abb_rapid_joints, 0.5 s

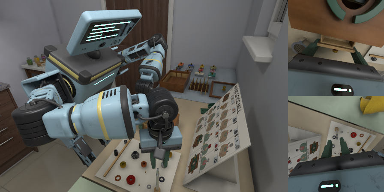R joints 136 43 -99 75 101 -96 91, 599 -325 161, 0 0 -100, -86 -51 1, 25. L joints 145 7 -120 110 109 -59 90, 401 3 32, -1 1 -100, 0 -100 -1, 97. Torso joints 372. Base. Camera 704 -645 577, -37 80 -48, 91 41 -3
T_ROB_R: MoveAbsJ [136.0,43.1,-98.7,74.7,100.8,-96.0,90.6], vmax, fine, tool0;
T_ROB_R: g_MoveTo 25.2;
T_ROB_L: MoveAbsJ [145.1,7.3,-120.0,109.9,108.8,-58.6,90.3], vmax, fine, tool0;
T_ROB_L: g_MoveTo 97.5;
Set_torso [372.4];
Set_base [0.0,0.0,0.0];

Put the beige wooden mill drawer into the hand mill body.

T_ROB_R: MoveAbsJ [136.0,42.9,-98.7,74.3,100.8,-96.0,90.4], vmax, fine, tool0;
T_ROB_L: MoveAbsJ [143.7,7.4,-120.8,103.8,110.2,-59.8,84.3], vmax, fine, tool0;
T_ROB_L: g_MoveTo 87.0;
